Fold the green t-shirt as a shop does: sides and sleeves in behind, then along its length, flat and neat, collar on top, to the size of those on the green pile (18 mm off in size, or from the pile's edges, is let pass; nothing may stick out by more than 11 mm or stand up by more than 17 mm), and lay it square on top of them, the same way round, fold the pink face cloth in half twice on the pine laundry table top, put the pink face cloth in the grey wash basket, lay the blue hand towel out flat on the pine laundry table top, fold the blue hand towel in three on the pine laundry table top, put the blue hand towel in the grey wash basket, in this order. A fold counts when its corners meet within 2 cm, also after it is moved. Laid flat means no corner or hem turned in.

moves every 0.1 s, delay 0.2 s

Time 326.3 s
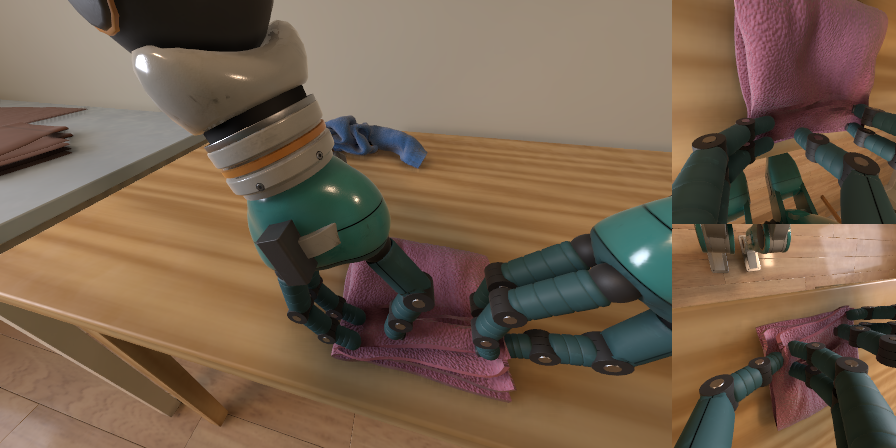C539 R533548270460591513414458529001t500491644i512511646m488509645e621464242 L508550276539591490589459478020t500519645i512483647m488482646e426458306 E514539

R499500492501500503500i500493498
R499501493501500504500 Lm500497501
R500501495501500504500
R500502497501500503500m500494498 Li500495500
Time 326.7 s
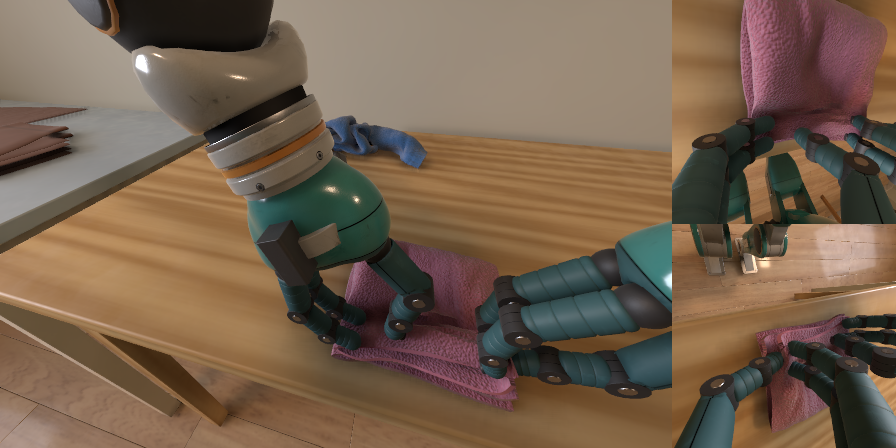C539 R532548267456589515416454528001t500492644i512511646m488509645e623465239 L508549276539591490589459478020t500519645i512483647m488482646e426458306 E514539

R500502498501500503500i500492497
Li500495501
hold
Rt500507497
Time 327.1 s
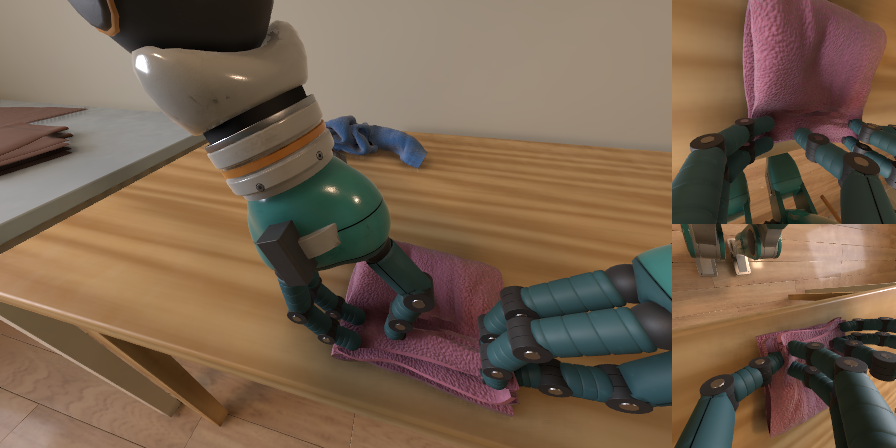C539 R532549266453587516418450527001t500492644i512511646m488509646e625466237 L508550276539591490589459478020t500519645i512482646m488482646e426458306 E514539

hold
L499499501t500504500i500491501m500493501
L498494501i500490501m500492501
L497491501501500502500i500490501m500492501
L496494501502500506500i500493501m500494501
L496498501502500509500i500500501m500499500
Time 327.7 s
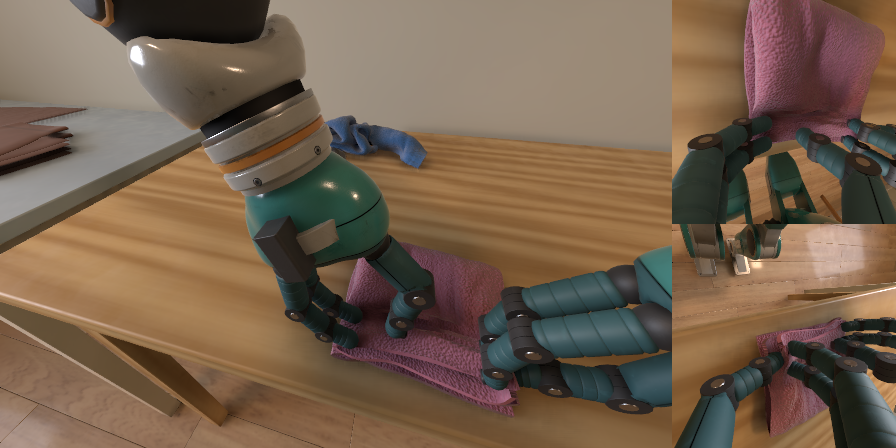C539 R532549266453587516418450527001t500492644i512510646m488508645e625466236 L507547276538592490589461477030t500523646i512475647m488476647e426455306 E514539

L495500501502500510500i500504500m500503500
L495501500503500511500i500506499m500504499
L496502500503500511500e525489500
L497502500503500511500
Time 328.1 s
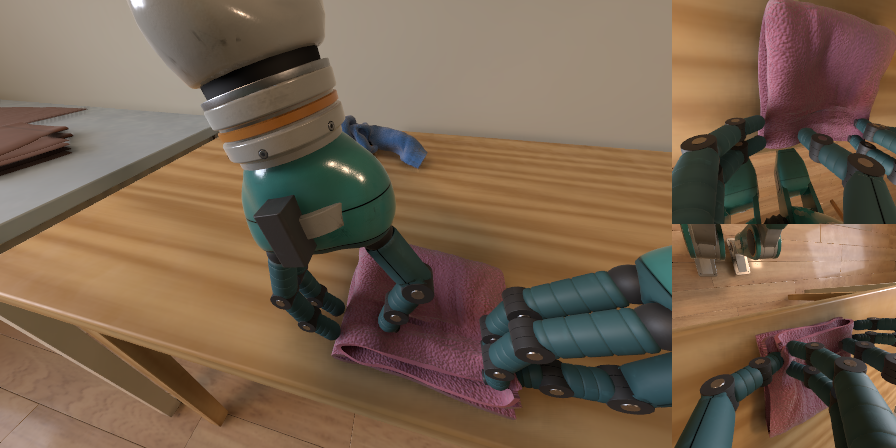C539 R532549266453587516418450527000t500492644i512510646m488508645e625466236 L505547277524597494594475476030t500523646i512476647m488476647e433451306 E514539

L499502500503500511500
L500504499503500511500
L501506500503500510500
L502506500503500509500
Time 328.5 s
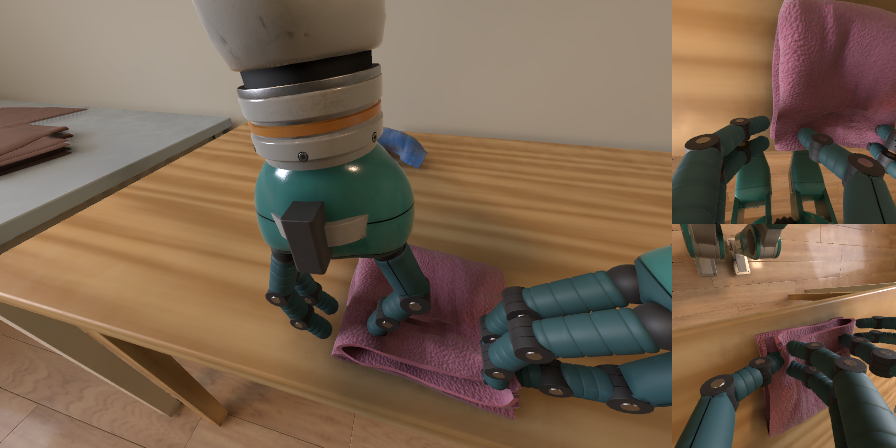C539 R532549266453587516418450527000t500492644i512510646m488508645e625466236 L504549277508600498597492476028t500523646i512478646m488478646e444448306 E514539

L502506500502500507500
L501504499501500505500
hold
L500501500
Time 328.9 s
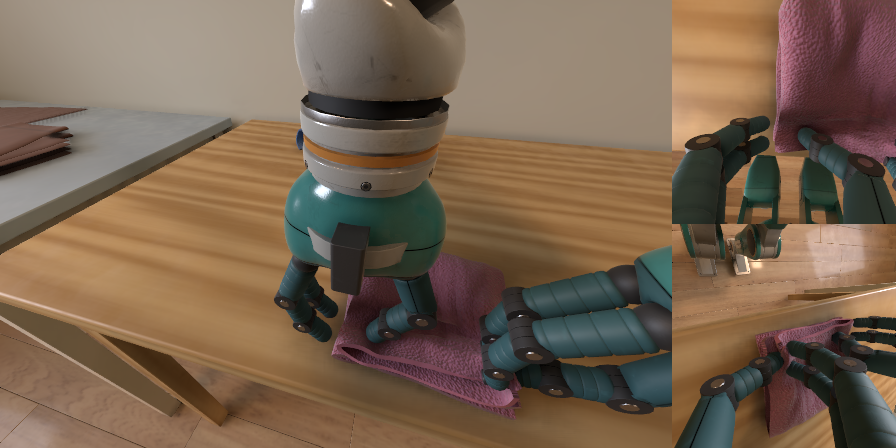C539 R532549266453587516418450527000t500492644i512510646m488508645e625466236 L504551277498600501597502475028t500523645i512478646m488478646e453449305 E514539

hold
hold
L500501500499500496500t500495500i500505500m500505500
L500501500498500493500
L501501500498500495500
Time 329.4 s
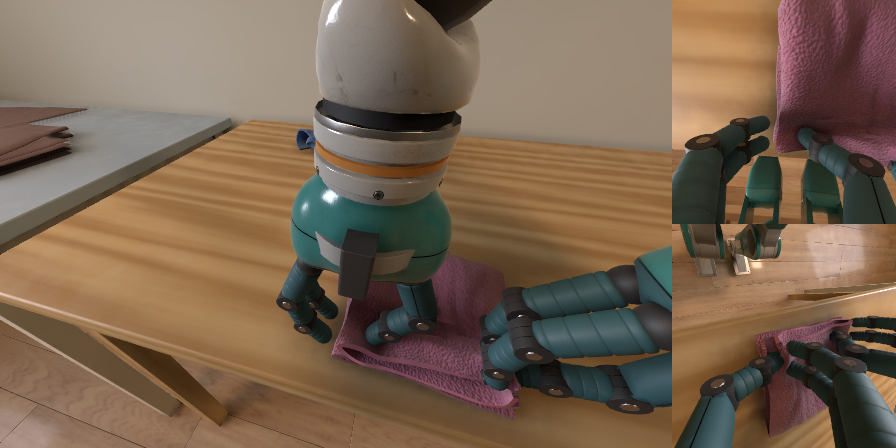C539 R532549266453587516418450527000t500492644i512510646m488508645e625466236 L504551276498600501597503475028t500523645i512478646m488478646e451449305 E514539

L502501499t500495500i500505500m500505500
L503500499t500495500i500505500m500505500
L504500499t500495500m500505500
L504500499501500501500t500495500i500505500m500505500
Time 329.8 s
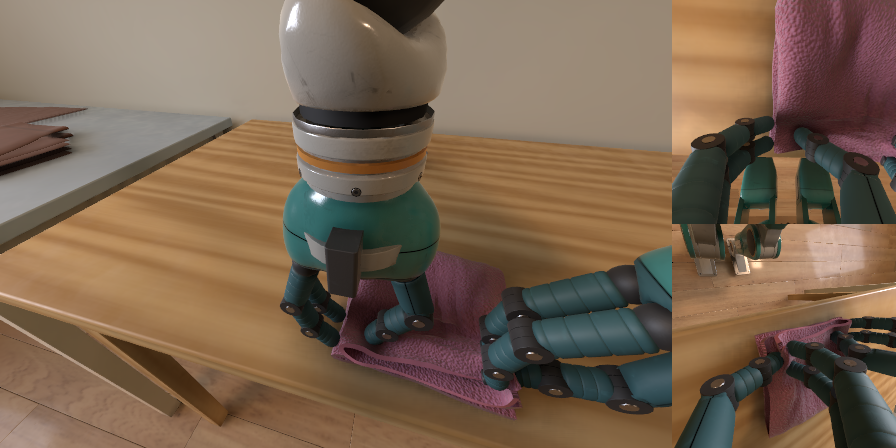C539 R532549266453587516418450527000t500492644i512510646m488508645e625466236 L505551276504600499597496475015t500517646i512484646m488484647e449450306 E514539

L503500499501500502500t500495500i500505500m500505500
L503500499501500502500t500495500i500505500m500505500
L502500500501500502500t500495500i500505500m500505500
L501500500500500502500t500494500i500505500m500506500
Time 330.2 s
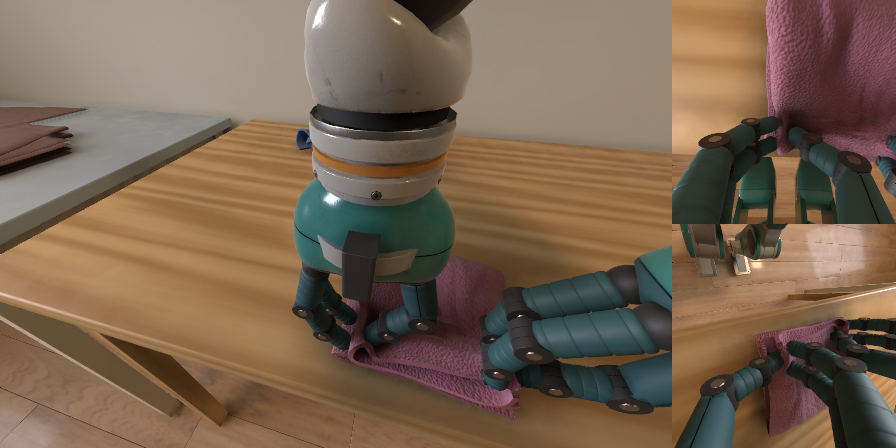C539 R532549266453587516418450527000t500492644i512510646m488508645e625466236 L507551276502600500597498475007t500512646i512489647m488489647e452450305 E514539

Lt500494499i500506499m500506499
Lt500498499i500507499m500507499
L500501500i500508499m500504499
hold
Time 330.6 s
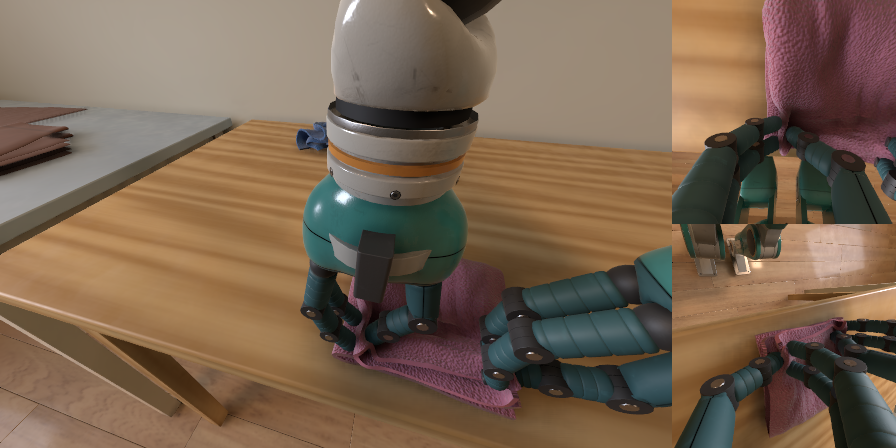C539 R532549266453587516418450527000t500492644i512510646m488508645e625466236 L507551276500600500597500475003t500511647i512490648m488490648e453450305 E514539

Li500508499
Lt500492497i500505497m500507497
Lt500487495i500508496m500510496
Lt500484493i500510494m500512495
R500499502 L500499500
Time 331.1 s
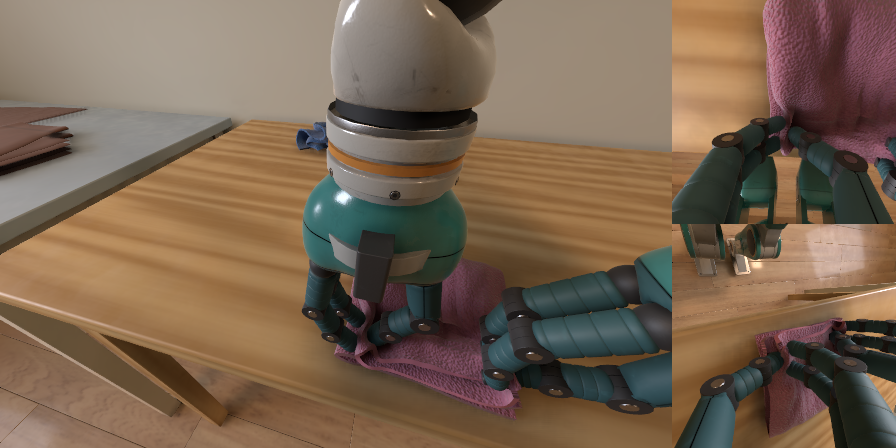C539 R532549266453587516418450527000t500492644i512510646m488508645e625466236 L507551276500600500597500475002t500512647i512493648m488493647e453450305 E514539

R501496504 L499496501
R501493506 L499493503
R502490508 L498490504
R502488508 L498487504e495487499
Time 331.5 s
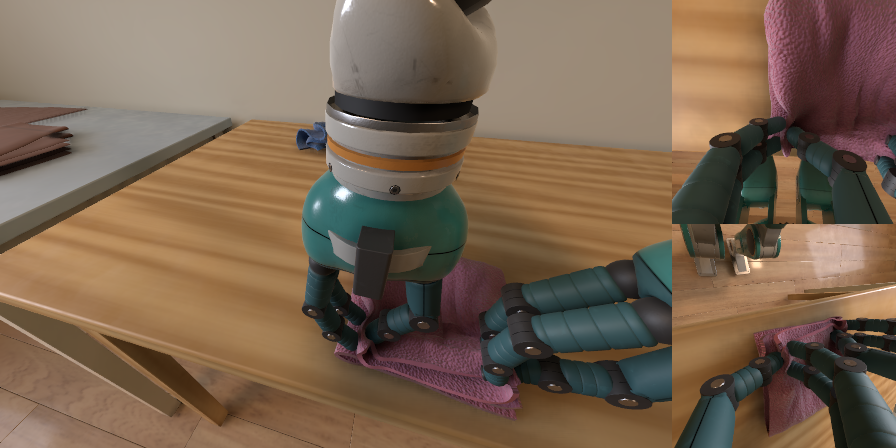C539 R532547267453587516418450527000t500492644i512510646m488508645e625465237 L507549276500600500597500475001t500511647i512494647m488493647e452449305 E514539

R502487508 L498486504
R502487507e499486501 L499487504
R503487507e499485499 L499487505
R502488505 L499488505
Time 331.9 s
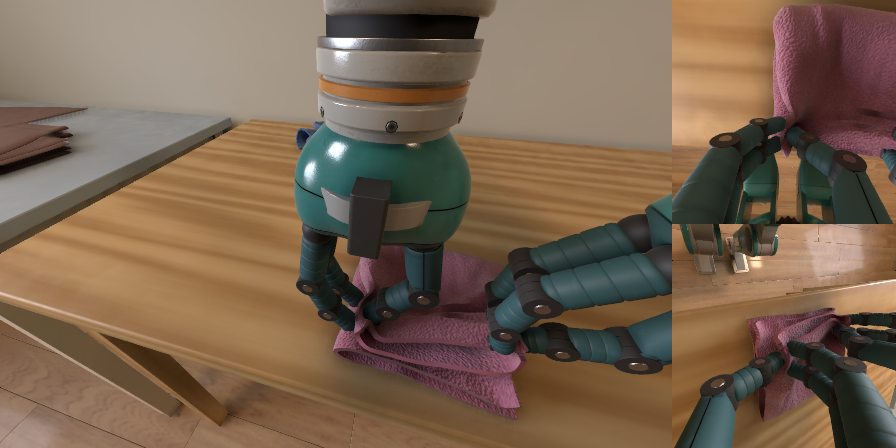C539 R533541271453587516418450527000t500492644i512510646m488508645e624459237 L506543278500600500597500475001t500511647i512494647m488493647e449443305 E514539

R501490503 L499491503
R501494502 L499495502
hold
hold
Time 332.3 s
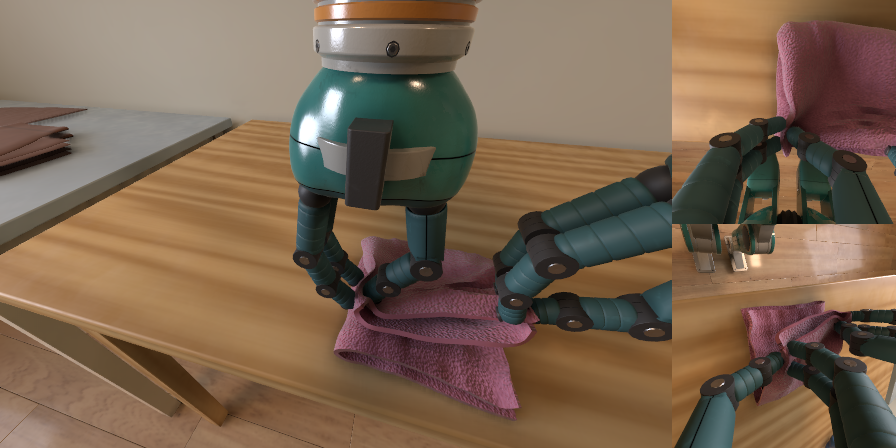C539 R534537272453587516418450527000t500492644i512510646m488508645e624456236 L506539280500600500597500475001t500511647i512494647m488493647e447441304 E514539

hold
R501497501 L499497501
R501493502 L500494502
R501492502 L500493502
R501492501 L500493501
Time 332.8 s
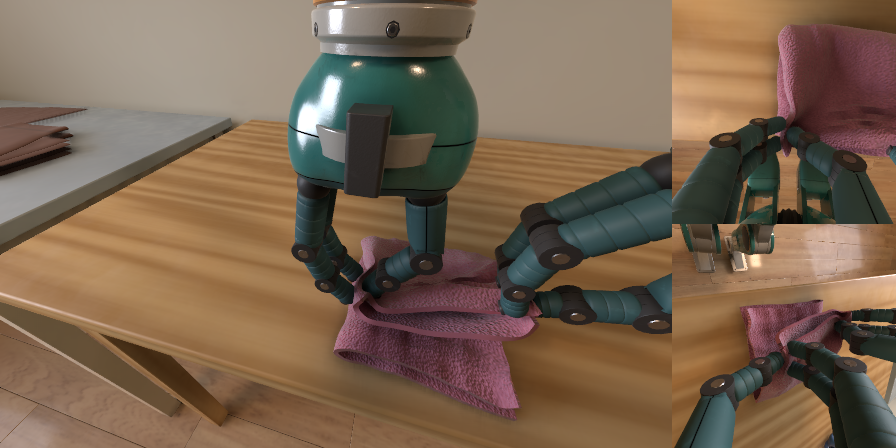C539 R534536273453587516418450527000t500492644i512510646m488508645e624455236 L506538280500600500597500475001t500511647i512494647m488493647e447440304 E514539

R500496497t500508497 L499496498
R499501493 L498500495
R498505491 L498504492
R498506490i500492497m500494498 L498506491
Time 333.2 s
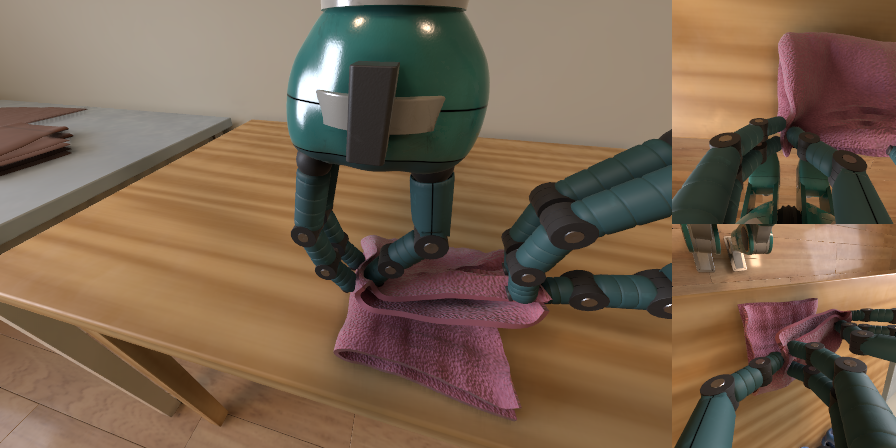C539 R534534272453587516418450527000t500492644i512510646m488508645e625454236 L506536280500600500597500475001t500511647i512494647m488493647e446439304 E514539

R498508491 L499507492
R499509493 L499508493
R499509494 L499509495
R499510495 L500509497
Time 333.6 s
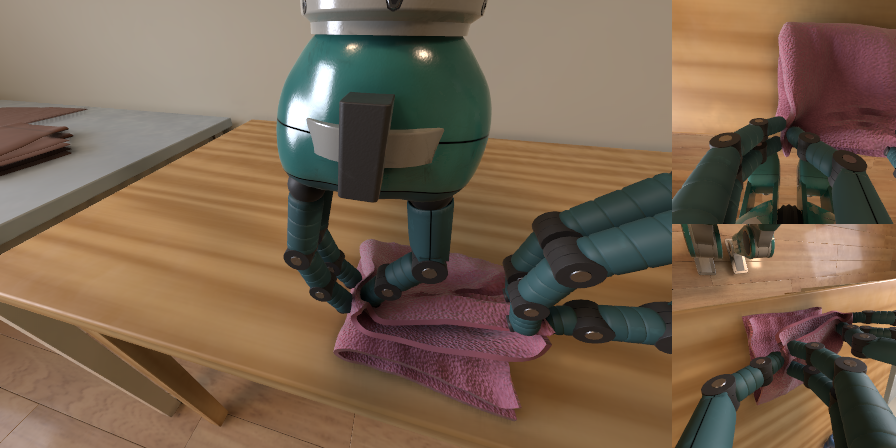C539 R533538268453587516418450527000t500492644i512510646m488508646e625457235 L505539276500600500597500475001t500511647i512494647m488493647e448441304 E514539

R499509497 L500508498
R500506499 L500506499
R500503499
L500501500
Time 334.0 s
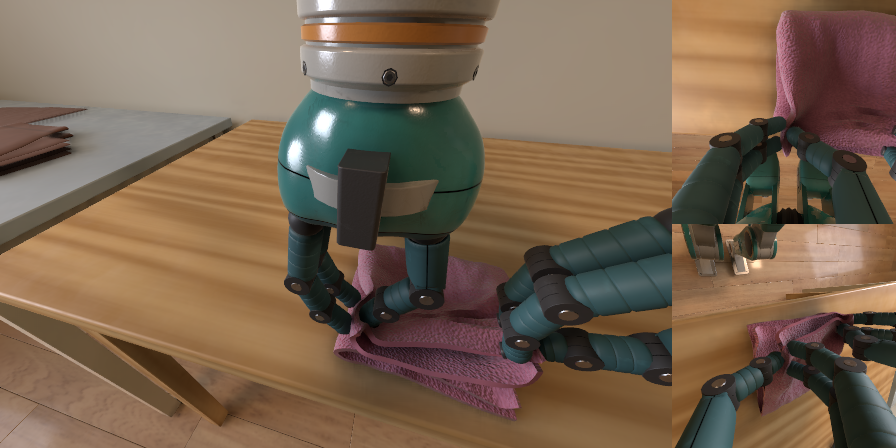C539 R532542267453587516418450527000t500492644i512510646m488508646e625460236 L505542275500600500597500475001t500511647i512494647m488493647e450443304 E514539

hold
R500500500
hold
R499502498 L500502497
R499504496 L500505495
